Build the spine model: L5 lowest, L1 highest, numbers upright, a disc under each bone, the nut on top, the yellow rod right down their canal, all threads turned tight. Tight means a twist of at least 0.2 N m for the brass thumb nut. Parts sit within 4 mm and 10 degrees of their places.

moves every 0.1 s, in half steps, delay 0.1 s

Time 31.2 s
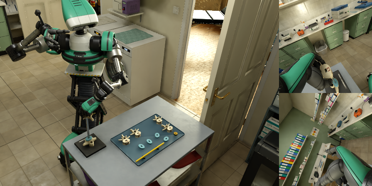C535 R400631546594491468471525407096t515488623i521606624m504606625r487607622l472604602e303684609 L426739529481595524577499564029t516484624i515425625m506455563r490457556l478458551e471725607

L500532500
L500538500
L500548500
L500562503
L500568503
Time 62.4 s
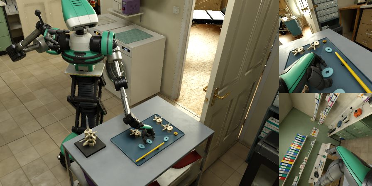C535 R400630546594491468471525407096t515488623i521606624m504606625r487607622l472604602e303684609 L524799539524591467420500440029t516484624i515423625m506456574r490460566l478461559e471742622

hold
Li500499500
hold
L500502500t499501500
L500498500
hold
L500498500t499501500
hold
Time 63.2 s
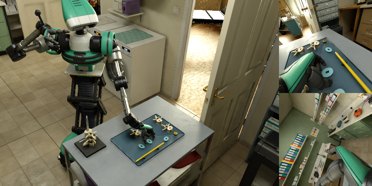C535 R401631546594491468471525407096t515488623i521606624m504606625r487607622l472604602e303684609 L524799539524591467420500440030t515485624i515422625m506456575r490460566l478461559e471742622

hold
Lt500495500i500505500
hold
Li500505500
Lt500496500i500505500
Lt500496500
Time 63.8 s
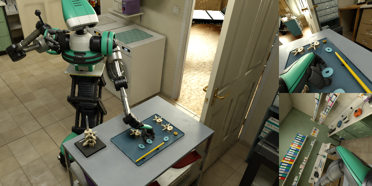C535 R401631546594491468471525407096t515488623i521606624m504606625r487607622l472604602e303684609 L524799539524591467420500440022t515480624i515428625m506457575r490460566l478461559e471742622

Lt500496500i500505500
Lt500496500i500505500
Lt500496500i500505500
Lt500496499i500503499m500500499
Lt501490497i501509497m500500497r500499498l501499498
Lt501484495i502515495r500500497
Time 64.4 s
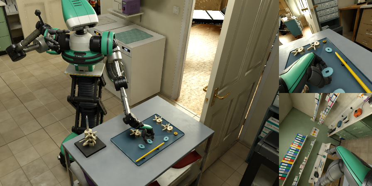C535 R401631546594491468471525407096t515488623i521606624m504606625r487607622l472604602e303684609 L524799539525591467420500440017t515476624i515432625m506456574r490460566l479461559e471742622

Lt501483496i502516496m500500497r500500497l501499497
L500490500i502516496m500500497r500500497
L500476500m500500497r500500497l500500498
L494454501500504500500m500500497r500500497l500500498
L483432500500510500500m500500497r500500497l500500498
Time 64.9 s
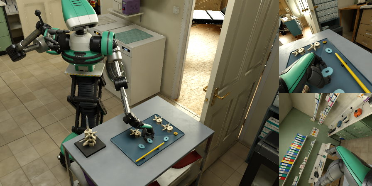C535 R401631546594491468471525407096t515488623i521606624m504606625r487607622l472604602e303684609 L524795539524591467420500440015t515475624i515433625m506456569r490460561l479460556e471743623

L461422500500520500500
L432420499500534500500m500500497r500499497l500499498e504526539
L412420497500544500500
L405420497500548500500m500500497l500499498
L405422497502550501500m500499498r499499499l500499498
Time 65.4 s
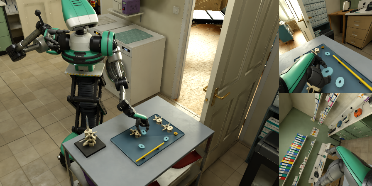C535 R401631546594491468471525407096t515488623i521606624m504606625r487607622l472604602e303683609 L507774539515591461406500465015t515475624i515433625m506456565r491459557l479459552e471750633

L403422495502550501500
L403420495500550500500e504502505
L403420495500550500500m500499499r500499499e505496496
L403422495502550501500e500492486
L403422495502550501500e496490478
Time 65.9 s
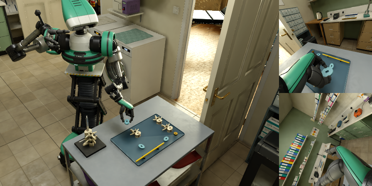C535 R401630546594491468471525407096t515488623i521606624m504606625r487607622l472604602e303683609 L478750538494591460401501515016t515475624i515433625m506455563r490458556l478458551e472750634

L404430494500550500500e491488474
L403442493499548502500e486490475
L401460494500546503500e482492477
L403476495502542501500e480494483
L406488495499540502500e479496488
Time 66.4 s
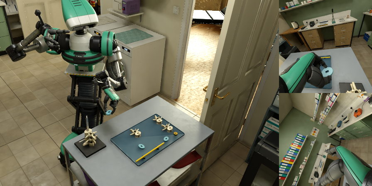C535 R401631546594491468471525407096t515488623i521606624m504606625r487607622l472604602e303683609 L451737537478592466417501555016t515475624i515433625m506455562r490458556l478458551e468747627

L407496496499538502500e480500491
L423502498499530502500
L449502496499520502500
L472502498502512501500
L488500499
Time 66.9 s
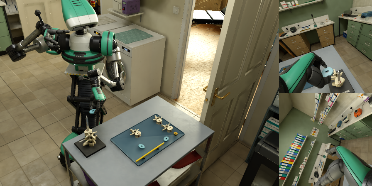C535 R400631546594491468471525407096t515488623i521606624m504606625r487607622l472604602e303684609 L433737536471591472432500573016t515475624i515433625m506455562r490458556l478458551e463747625

hold
L502500501499500502500
hold
hold
L495498497
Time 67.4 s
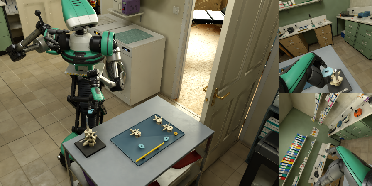C535 R401631546594491468471525407096t515488623i521606624m504606625r487607622l472604602e303684609 L433737536470591473433500574016t515475624i515433625m506455562r490458556l478458551e463748626

L488498489500502500500
L478500479498504499500
L471500475498504499500
L476504478e493488485
L483512486500502500500e506492492
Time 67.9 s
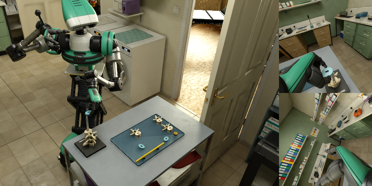C535 R400631546594491468471525407096t515488623i521606624m504606625r487607622l472604602e303683609 L428737531469591473435501576016t515475624i515433625m506455562r490458556l478458551e461745622

L495518494e509500501
L498526499
L500532500
L500538500
L500550503
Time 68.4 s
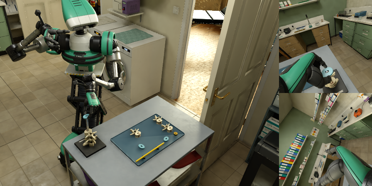C535 R401631546594491468471525407096t515488623i521606624m504606625r487607622l472604602e303684609 L426744530469591473435501576016t515475624i515433625m506455562r490458556l478458551e462747625

L500562503
L502570501
L500572500
L500568500
L502556501e508508520
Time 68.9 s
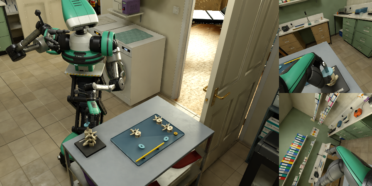C535 R401631546594491468471525407096t515488623i521606624m504606625r487607622l472604602e303684609 L426763530469591473435500576016t515475624i515433625m506455562r490458556l478458551e463752632

L502538501e508504513
L500522500e504502508
L499510502
hold
hold
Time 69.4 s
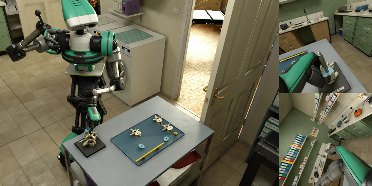C535 R401631546594491468471525407096t515488623i521606624m504606625r487607622l472604602e303683609 L426769530469591473435501576016t515475624i515433625m506455562r490458556l478458551e464752634

hold
L500496500t500492498i501508498
Lt501500500i500501500
L500494500t500501500i500499500
L502492501t500501500i500498500
L505480506t500502500i500498500
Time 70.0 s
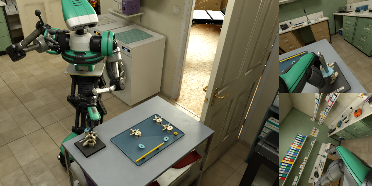C535 R400631546594491468471525407096t515488623i521606624m504606625r487607622l472604602e303683609 L426768530469591473435501576019t515477624i515430625m506455562r490458556l478458551e464752634

L514468512t500502500i500498500
L527456521t500508500i500492500m500501504r500500503l500501503
L541448532t500513500i500487500m500501506r500501504
L556456539500494500500t500512500i500487500m500500506r500502507l501502506
L572470541501484498500m500500506l500501503
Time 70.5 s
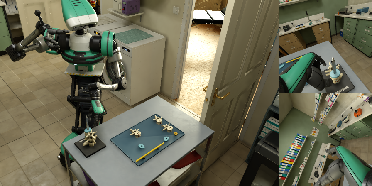C535 R400631546594491468471525407096t515488623i521606624m504606625r487607622l472604602e303683609 L437756538470591472433501574039t515490624i515416625m506455568r490459562l478460556e470752637

L587494536501472498500i500497500m500501505r500500504l500500503
L596514531501464498500m500501504r500500502l500500502e530506538
L601524527503458500500m500501503r500500502e526504536
L605528527504456498500
L603528528502456497500m500500501r500500501l500500501
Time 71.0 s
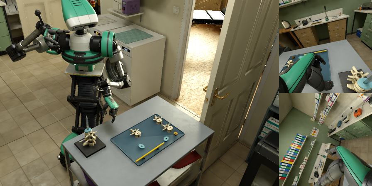C535 R401630546594491468471525407096t515488623i521606624m504606625r487607622l472604602e303683609 L461760545481592465413500549041t515492624i515415625m506457574r490460565l478460558e476754647

L603528528501456498500r500500501
L603526528501456498500
L603528528504456498500l501501501e511500515
L604528526504456498500e510498510
L604528526503456500500e508498506
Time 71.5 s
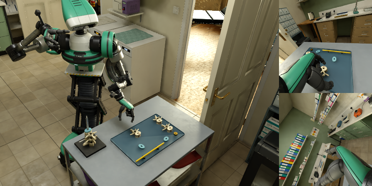C535 R400631546594491468471525407096t515488623i521606624m504606625r487607622l472604602e303684609 L490768552496593462401500510041t515492624i515415625m506457574r490460566l479461559e479754653

L601526527503456500500e504498501
L601526527501456498500e506496495
L602526525501456498500e507494490
L602526525503456500500e507492483
L602526525502456501500e509490477
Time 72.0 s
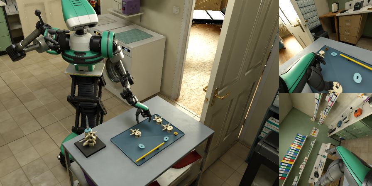C535 R400630546594491468471525407096t515488623i521606624m504606625r487607622l472604602e303683609 L522776561512593466406500465041t515492624i515415625m506457574r490460566l479461560e481753651

L602526525502456501500e512488472
L602524525501456498500e514484466
L600524524501456498500e516478460
L596524523502458501500e518472457
L590522522502462501500e521468456
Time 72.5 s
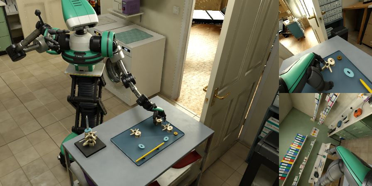C535 R401631546594491468471525407096t515488623i521606624m504606625r487607622l472604602e303683609 L550783568523594475427499431041t515492624i515415625m506457574r490460566l479461560e485748642

L566516517501472498500
L542508510501482498500
L519502504500492500500
L506500502
hold
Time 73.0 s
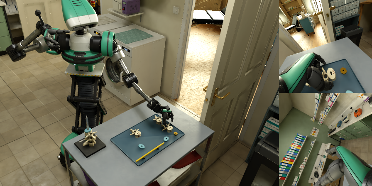C535 R400631546594491468471525407096t515488623i521606624m504606625r487607622l472604602e303684609 L558785570526594478436500423041t515492624i515415625m506457574r490460566l479461560e488743636

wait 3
L498500499
hold
L500498497
hold
hold
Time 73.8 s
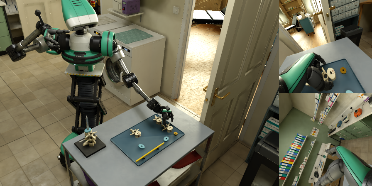C535 R401631546594491468471525407096t515488623i521606624m504606625r487607622l472604602e303684609 L558785569526594478436500423041t515492624i515415625m506457574r490460566l479461560e488743636

hold
L503510502500498500500
L508524503
L512538501500496500500
L514546500
L512544501
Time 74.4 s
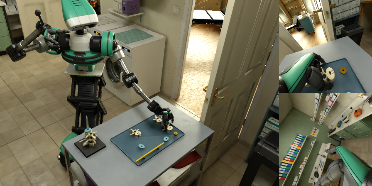C535 R400631546594491468471525407096t515488623i521606624m504606625r487607622l472604602e303684609 L560792569527594479438500422041t515492624i515415625m506457574r490460566l479461560e488742633

L504534501
L500522500
L500514500
L500506500500498500500
hold
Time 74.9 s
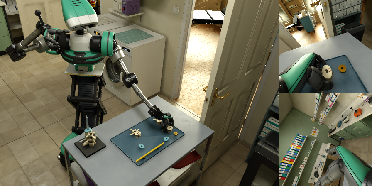C535 R400631546594491468471525407096t515488623i521606624m504606625r487607622l472604602e303684609 L561799570527594479438500421041t515492624i515415625m506457574r490460566l479461560e487741631

L500498500
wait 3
Lt500495500i500505500
hold
hold
Lt500496500i500505500
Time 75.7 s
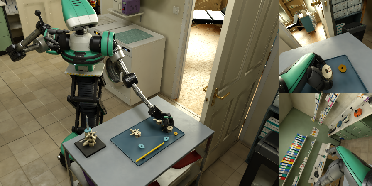C535 R401631546594491468471525407096t515488623i521606624m504606625r487607622l472604602e303684609 L561799569527594479438500421035t515488624i515419625m506457574r490460566l479461560e487741631

Li500505500
Lt500497500i500505500
Lt500496500i500505500
Lt500496500i500505500
Lt500501500i500501500
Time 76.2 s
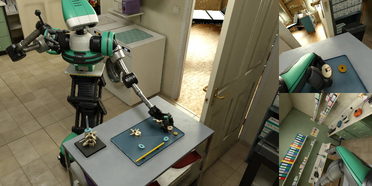C535 R401631546594491468471525407096t515488623i521606624m504606625r487607622l472604602e303684609 L561799570527594479438500421028t515484624i515425626m506457574r490460566l479461560e487741631

Lt500490499i501511498m500500499r500500499l500500499
Lt502479496i503521495m500500497r500500497l500500497
Lt503470492i504528491l501500497
L500490500m500500497r500500497
L500474500t502470492i503529491m500500497r500500497l501499497
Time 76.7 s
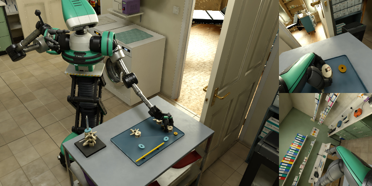C535 R401631546594491468471525407096t515488623i521606624m504606625r487607622l472604602e303684609 L561798569527594479438500421024t516481624i516428625m506457571r490460563l479461556e487741631

L494456498500504500500t502471492m500500497
L483440496500512500500m500500497r500500497l500500498
L468440490500524500500m500500497r500500497l500500498
L447454482500540500500
L431466476500552500500m500500497r500499497l500499498e495530560
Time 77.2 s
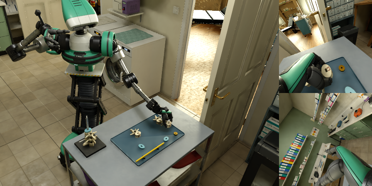C535 R401631546594491468471525407096t515488623i521606624m504606625r487607622l472604602e303684609 L551784566521594473422500438024t516481624i514428625m507457566r490460559l479460553e487746640

L427470476500556500500e500524559
L427470476500556500500e500516552
L426470473500556500500t501471492m500499498r499499499l500499499e502512546
L425470472500558500500
L426470473500558503500
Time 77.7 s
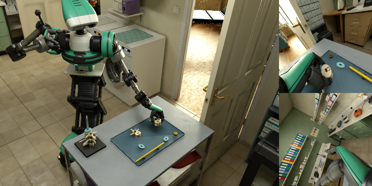C535 R401631546594491468471525407096t515488623i521606624m504606625r487607622l472604602e303684609 L533777560507594467402501481025t515481624i514428625m507456563r490458556l478459551e487750653

L426470473500556503500r500498499
L427470471499556502500
L427470471500556500500e517490517
L427468471500556500500e522486511
L427468471499558502500
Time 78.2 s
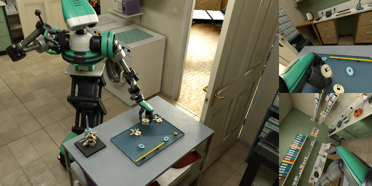C535 R401630546594491468471525407096t515488623i521606624m504606625r487607622l472604602e303683609 L512768552490594468406501533025t515481624i514428625m507455563r490457556l478459551e490749658

L427470471499558502500
L426468470499556502500
L426468470500556503500
L426468470500556503500
L427466468499556502500
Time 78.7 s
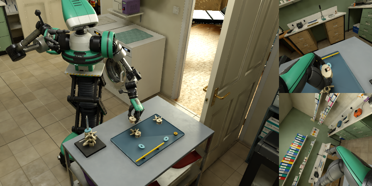C535 R401631546594491468471525407096t515488623i521606624m504606625r487607622l472604602e303683609 L489759544473594480440500580025t515481624i514428625m507455563r490457556l478459551e495745654

L427468468499556502500
L427468468499556502500
L427468468499556502500
L427468468500556503500t500471492m500499500
L424468469500556503500
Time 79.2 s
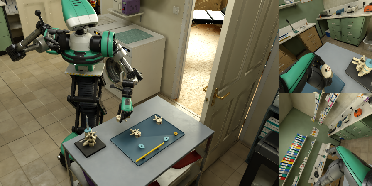C535 R401631546594491468471525407096t515488623i521606624m504606625r487607622l472604602e303683609 L470752537467594495483500599025t515481624i514428625m507455563r490457556l478459551e496739641

L424466469499556502500
L424468469499556502500
L425468467499556502500
L423466468499556502500
L423466468500556503500
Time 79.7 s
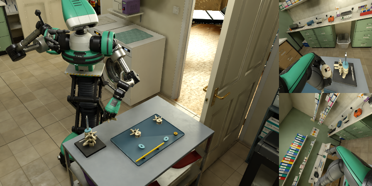C535 R401631546594491468471525408096t515488623i521606624m504606625r487607622l472604602e303683609 L447743529469594514542500591025t514481624i514427625m507455563r490457556l478459551e488732621

L424468469502554501500
L426470473500550500500
L437474478497542500500
L457482485499530502500
L479490492500516500500
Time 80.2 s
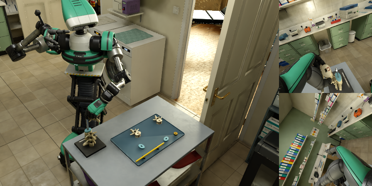C535 R400631546594491468471525408096t515488623i521606624m504606625r487607622l472604602e303683609 L432737523477594525572499569025t514481624i514427625m507455563r490457556l478459551e473719604

L492494497
hold
L502500501499500502500
hold
hold
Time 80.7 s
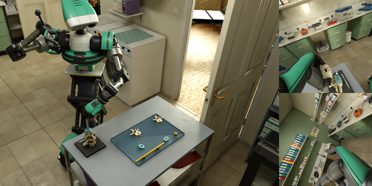C535 R401631546594491468471525407096t515488623i521606624m504606625r487607622l472604602e303683609 L431736523477594525574500567025t514481624i514427625m507455563r490457556l478459551e472718603

L495498507500502500500
L489500512498504499500
L483500520498508499500
L478502528498512499500
L480508525498512499500
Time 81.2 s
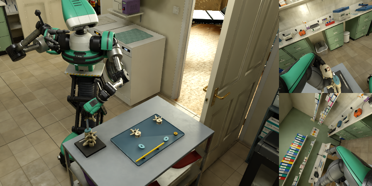C535 R401631546594491468471525407096t515488623i521606624m504606625r487607622l472604602e303683609 L427737528480595525578500562025t514481624i514427625m507455563r490457556l478459551e473720605

L486512517500508500500
L493518510
L498524503
L500530500
L500536500
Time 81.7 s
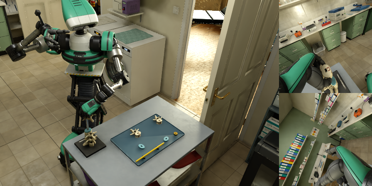C535 R401631546594491468471525407096t515488623i521606624m504606625r487607622l472604602e303683609 L426742529480594526580500560025t514481624i514427625m507455563r490457556l478459551e472724607

L500544500
L500554500
L502566501
L502568501498500499500
L499562502
